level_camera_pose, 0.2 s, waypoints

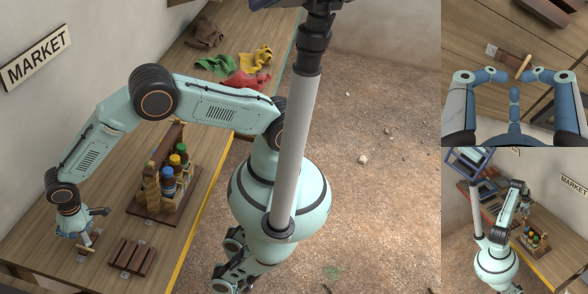R -340 984 603, 3 100 4, -35 4 -94, 23, tips 0 -20 132, 17 10 133, -17 10 132. Base. Camera 1041, 6 69 72, 100 -8 0
R415746401503600504465504406023t500500500i500500500m500500500 B500500500

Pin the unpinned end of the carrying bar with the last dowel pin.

R414750398502600504466504406024
